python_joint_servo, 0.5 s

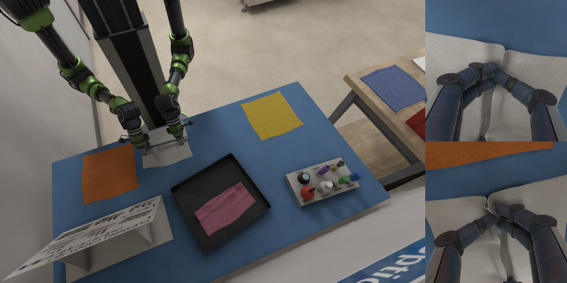R joints -31 -15 113 -24 -69 -138, 382 -85 839, -5 0 -100, -99 14 5, 0, tips 0 -7 143, 12 7 145, -12 7 145. L joints -28 -14 112 -18 -66 -149, 394 87 838, -6 1 -100, 100 0 -6, 0, tips 0 6 143, 12 -6 145, -12 -6 145. Torso joints 688. Base. Camera 922 85 1738, -45 15 -88, 36 93 -3
right.servo_j([-0.541, -0.262, 1.967, -0.423, -1.212, -2.413])
right.gripper.move(0.000)
right.move_thumb(0.000, -0.007, 0.143)
right.move_index(0.012, 0.007, 0.145)
right.move_middle(-0.012, 0.007, 0.145)
left.servo_j([-0.490, -0.247, 1.951, -0.322, -1.144, -2.607])
left.gripper.move(0.000)
left.move_thumb(0.000, 0.006, 0.143)
left.move_index(0.012, -0.006, 0.145)
left.move_middle(-0.012, -0.006, 0.145)
torso.move(0.688)
base.move(0.000, 0.000, 0.000)

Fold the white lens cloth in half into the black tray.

right.servo_j([-0.540, -0.258, 1.999, -0.417, -1.244, -2.429])
right.move_thumb(0.000, -0.004, 0.142)
right.move_index(0.012, 0.004, 0.144)
right.move_middle(-0.012, 0.005, 0.144)
left.servo_j([-0.488, -0.246, 1.986, -0.316, -1.176, -2.620])
left.move_thumb(0.000, 0.003, 0.142)
left.move_index(0.012, -0.004, 0.145)
left.move_middle(-0.012, -0.004, 0.144)
